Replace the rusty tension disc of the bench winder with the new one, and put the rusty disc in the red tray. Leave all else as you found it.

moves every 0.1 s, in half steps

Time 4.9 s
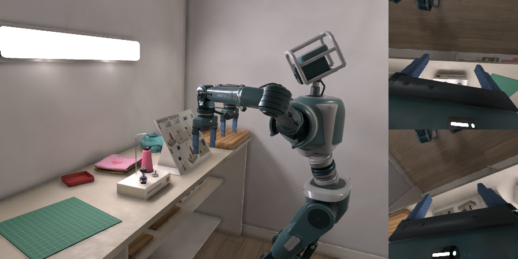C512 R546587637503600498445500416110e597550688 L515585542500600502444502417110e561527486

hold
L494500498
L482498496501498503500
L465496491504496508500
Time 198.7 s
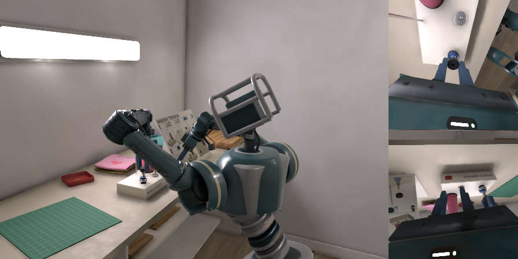C512 R486605577451587509484501401031e559577629 L450612558498600500587502451026e446549480

L500500500500522500500
L500500500500548500500
L500500500500574500500
L500500500500594500500e480526501
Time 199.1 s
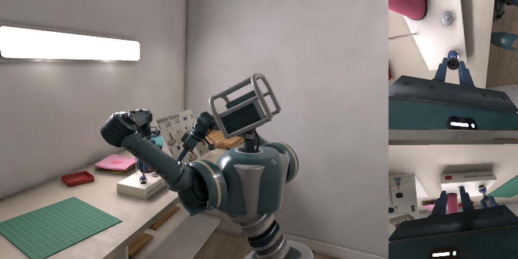C512 R486605577451587509484501401031e559577629 L451612558498600501567502426026e444551480

L501500498500604500500
L501500498500604500500
L501500498500606500500e482524504
L501500498500604500500
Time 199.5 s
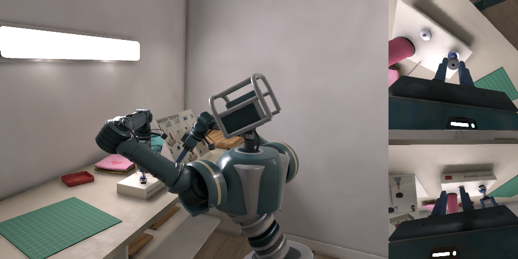C512 R486605577451587509484501401031e559577629 L453612556500600502486502401026e440556480

L501500498500604500500
L501500498500604500500e488522504
L501500498500606500500
L501500498500606500500
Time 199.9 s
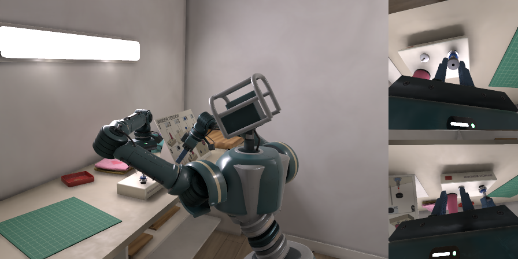C512 R486605577451587509484501401031e559577629 L453612554501600502420502440026e437561481

L499500497500606500500e488520504
L499500497500604500500
L499500497500606500500e499502502
L499500497500606500500
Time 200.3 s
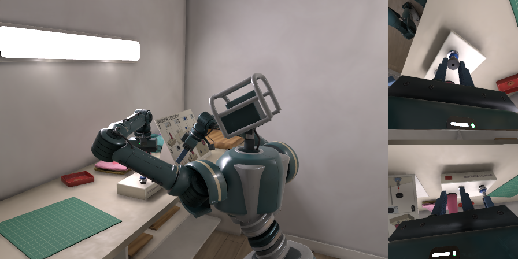C512 R486605577451587509484501401031e559577629 L451612553502600501401502514026e436563482

L499500497499604502500
L499500497499604502500e500498500
L499502497497604501500
L499502497499604502500e504494499
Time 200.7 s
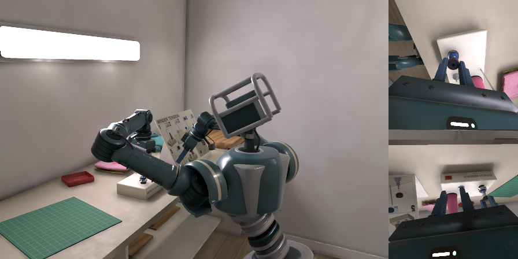C512 R486605577451587509484501401031e559577629 L449612552502600499440502580026e435564482

L499502497500606500500
L499502497500604500500e500500500
L499502497499606502500
L498502499499602502500
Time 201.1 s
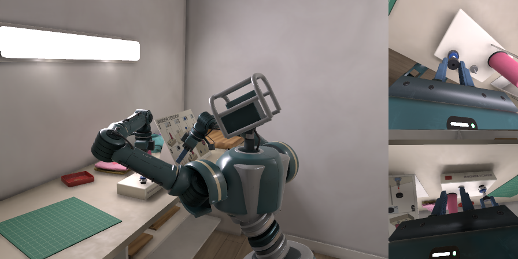C512 R486605577451587509484501401031e559577629 L448612554500600498514502599026e435564482

L498502499500582500500e500500500
L498502499500558500500e507488498
L498502499500532500500
L498502499500512500500
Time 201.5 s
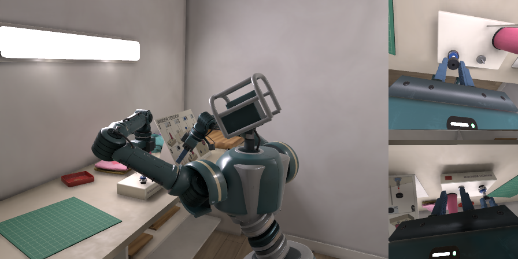C512 R486605577451587509484501401031e559577629 L447612555500600498549501587026e436563482

hold
hold
L498502499500498500515
L498502499500498500509
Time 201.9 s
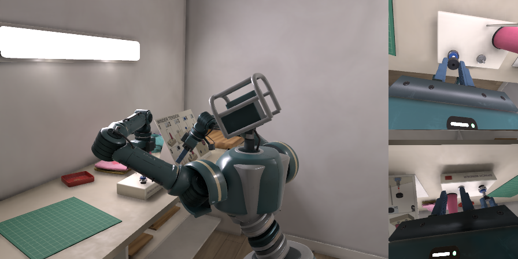C512 R486605577451587509484501401031e559577629 L447612555500600498549502587031e436563481

hold
hold
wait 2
L500498500500478500500
L500498500500454500500
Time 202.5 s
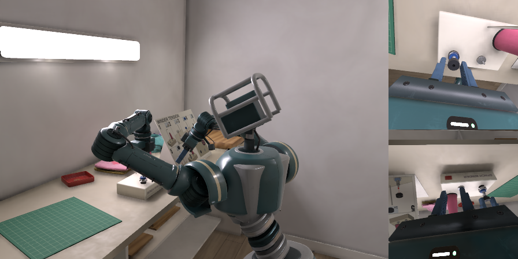C512 R486605577451587509484501401031e559577629 L447612554500600498543502590035e436563481

L502500501500428500500
L502500501500406500500
L500500500500396500500
L500500500500394500500e511482498
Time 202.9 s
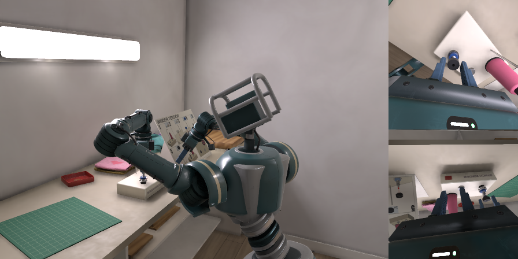C512 R486605577451587509484501401031e559577629 L448612553501600499481501598035e439558481

L500500500500394500500
L500500500500396500500
L500500500500396500500
L498500499500394500500
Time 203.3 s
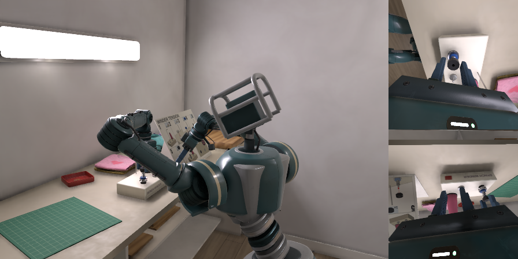C512 R486605577451587509484501401031e559577629 L450612552501600500417501556035e442554480

L500498500500394500500e515480499
L500498500500394500500e506492500
L500500500500396500500e502498501
L500500500500396500500e498504499
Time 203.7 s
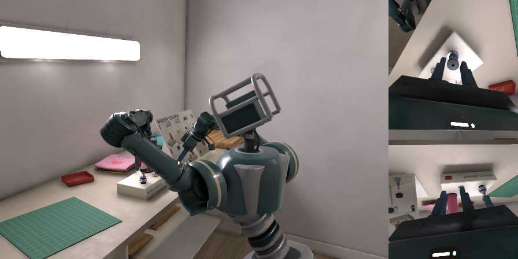C512 R486605577451587509484501401031e559577629 L452612553501600501402501480035e444551480

L500500500500396500500
L500500500501396498500e498500499
L502498501500396500500e496504499
L500502500500394500500e496506501
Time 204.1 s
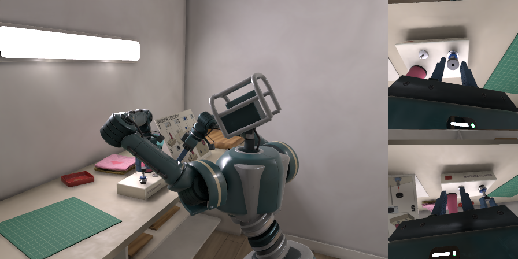C512 R486605577451587509484501401031e559577629 L453612555500600502444502417035e444551480

L500500500500394500500e503498499
L500500500500396500500e501498498
L500500500500394500500e503498499
L500500500500396500500e498500499
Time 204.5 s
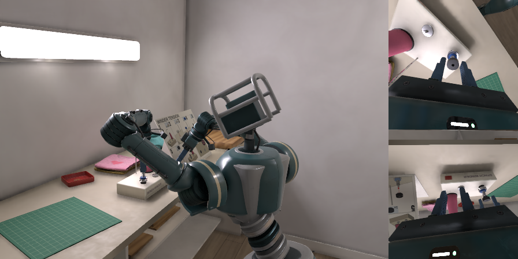C512 R486605577451587509484501401031e559577629 L452612557499600501519501402035e444551480

L500500500500396500500
L500500500500398500500e515482499
L500500500500416500500
L498500499500440500500
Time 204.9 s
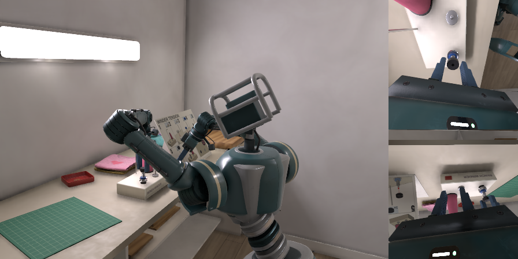C512 R486605577451587509484501401031e559577629 L450612558499600500579501439035e446548480

L500500500500468500500
hold
hold
hold
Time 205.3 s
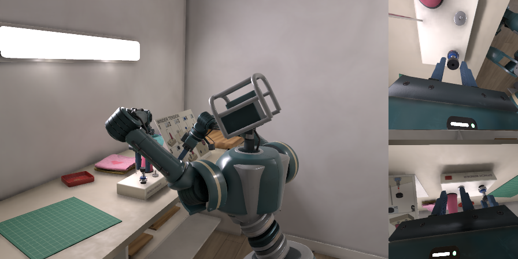C512 R486605577451587509484501401031e559577629 L450612558499600500587501451035e447547480

L500500500500500500493
hold
L500500500500500500493
hold
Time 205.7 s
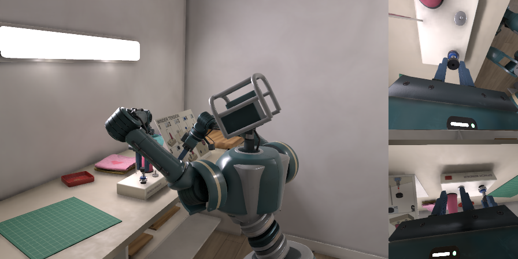C512 R486605577451587509484501401031e559577629 L450612558499600500587501451027e447547480

L500500500500500500493
hold
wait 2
L500500500500522500500
L500500500500548500500
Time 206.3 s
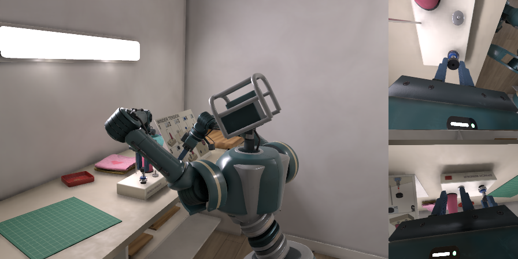C512 R486605577451587509484501401031e559577629 L450612558499600500581501442026e447547480

L500500500500574500500
L500502500500594500500e477528498
L500502500500604500500
L501500498500604500500
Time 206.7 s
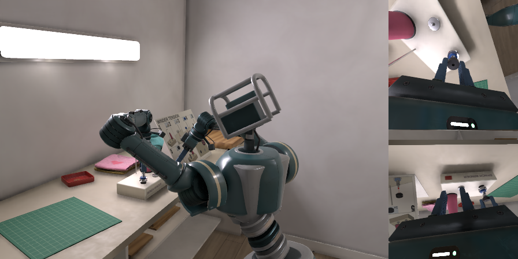C512 R486605577451587509484501401031e559577629 L452612557499600501525501403026e443552480

L501500498500604500500
L501500498500604500500e481526499
L501500498500606500500
L501500498500604500500
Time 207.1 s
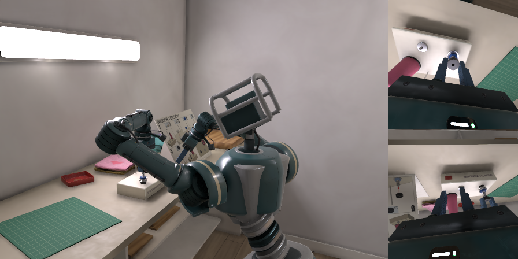C512 R486605577451587509484501401031e559577629 L453612555500600502449501414026e440557481

L501500498500604500500
L501500498500606500500e484524503
L501500498500606500500
L501500498500604500500
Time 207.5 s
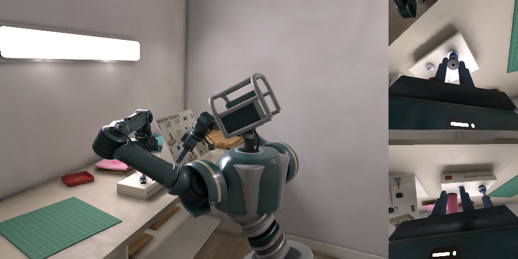C512 R486605577451587509484501401031e559577629 L452612553501600501403501475026e437561481

L501500498498606499500
L501500498498606499500
L501500498500606500500
L499500497500604500500e498504499
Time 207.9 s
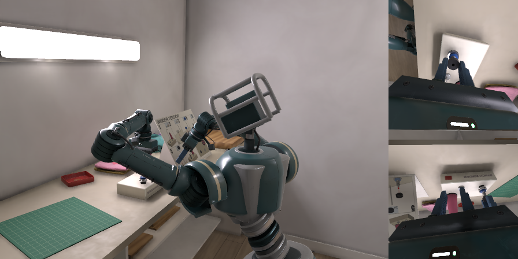C512 R486605577451587509484501401031e559577629 L450612552502600500414501550026e435564482

L499500497498606499500e504494499
L499500497498606499500
L499500497500606500500e500500500
L499500497500604500500
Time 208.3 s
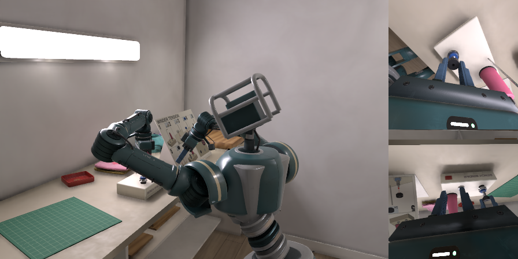C512 R486605577451587509484501401031e559577629 L448612553501600499475501597026e435564482

L499502497500604500500e500500500
L499502497500600500500e504492499
L499502497499584502500
L499502497499560502500
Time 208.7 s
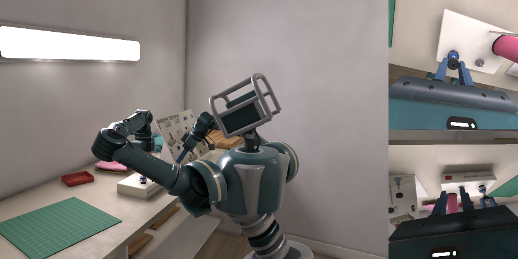C512 R486605577451587509484501401031e559577629 L447612555500600498541502591026e436563482

L499502497500532500500
hold
hold
L501502498500498500515
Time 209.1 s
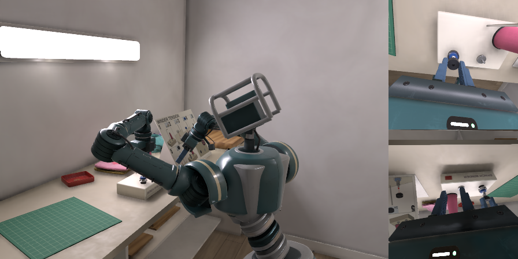C512 R486605577451587509484501401031e559577629 L447612555500600498549502587026e435564482

L501502498500498500509
hold
L499500502500500500500
hold
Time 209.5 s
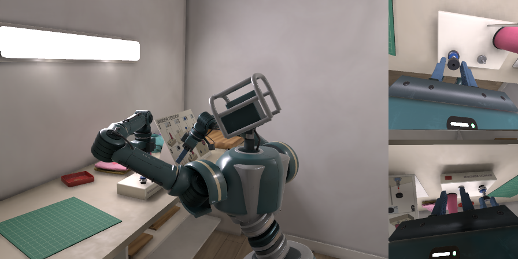C512 R486605577451587509484501401031e559577629 L447612555500600498549502587035e435564482

hold
hold
L500500500500478500500
L500500500500452500500
L500498500500426500500
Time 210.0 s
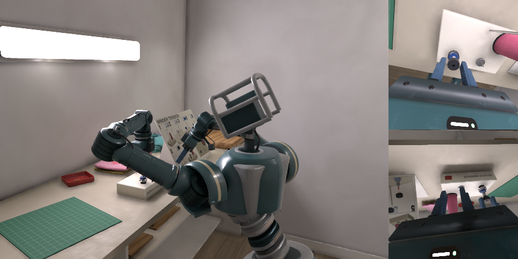C512 R486605577451587509484501401031e559577629 L447612554500600498534502594035e436563481

L500498500500406500500e508486496
L500500500500398500500
L500502500500396500500
L500500500500394500500
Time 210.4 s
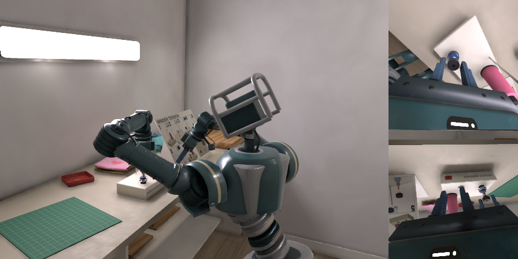C512 R486605577451587509484501401031e559577629 L448612552501600499462502592035e438559481

L500500500500396500500e511482498
L500500500500394500500
L500500500500396500500
L500498500500394500500
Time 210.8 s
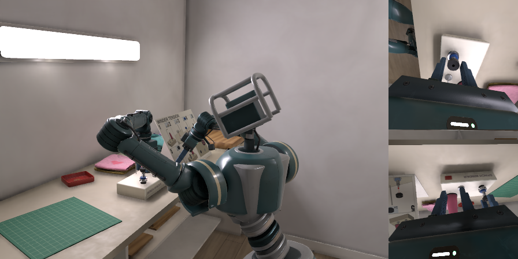C512 R486605577451587509484501401031e559577629 L450612552502600500412502547035e441554480

L500498500500394500500
L500500500500396500500e507492498
L500500500500394500500e501500498
L498500499500396500500e499502497
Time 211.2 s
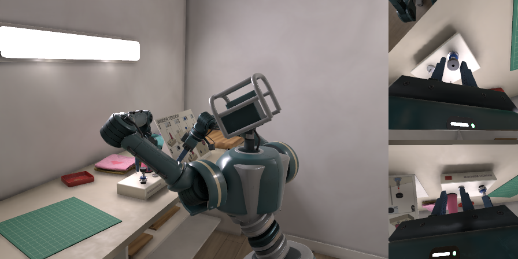C512 R486605577451587509484501401031e559577629 L453612553501600501408502462035e444551480

L500500500500394500500e501498498
L500500500500396500500e496504499
L500500500500396500500e503498499
L500500500500394500500e500502500
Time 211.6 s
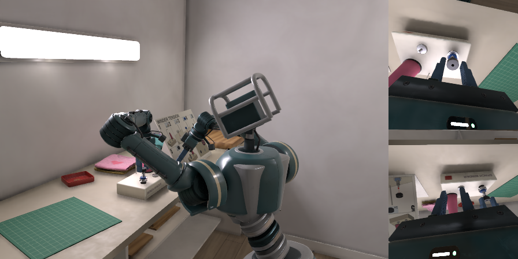C512 R486605577451587509484501401031e559577629 L453612555500600502461501408035e444551480

L500498500500394500500
L500500500500394500500e498500499
L500500500502396501500e496504499
L500502500500396500500e496506499
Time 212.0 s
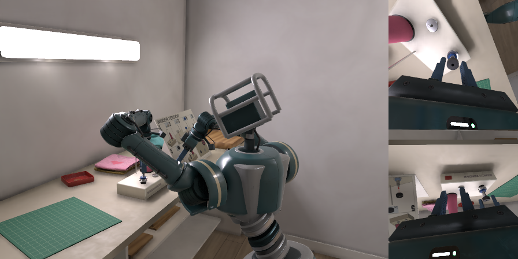C512 R486605577451587509484501401031e559577629 L452612557499600501538502408035e444551480

L500498500500398500500
L500498500500416500500
L500500500500440500500e509488499
L500502500500468500500
